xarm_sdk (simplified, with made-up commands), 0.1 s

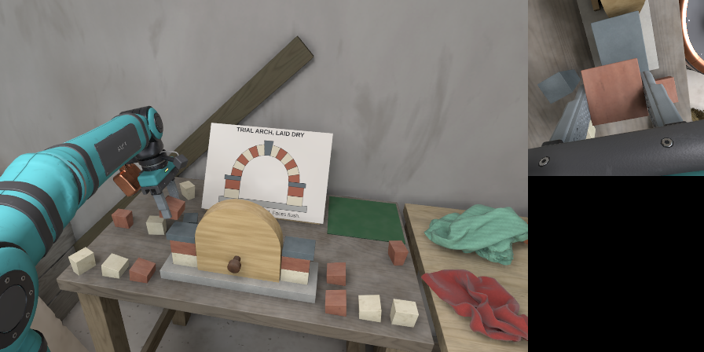R 528 -88 184, -6 -23 -97, -96 27 -1, 50. Base. Camera -253 -265 696, 88 -7 -48, -7 -100 2
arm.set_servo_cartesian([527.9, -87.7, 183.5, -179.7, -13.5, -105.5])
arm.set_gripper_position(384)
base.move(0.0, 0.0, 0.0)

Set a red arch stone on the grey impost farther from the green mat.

arm.set_servo_cartesian([506.7, -126.4, 170.5, -179.8, -14.0, -105.5])
arm.set_gripper_position(316)
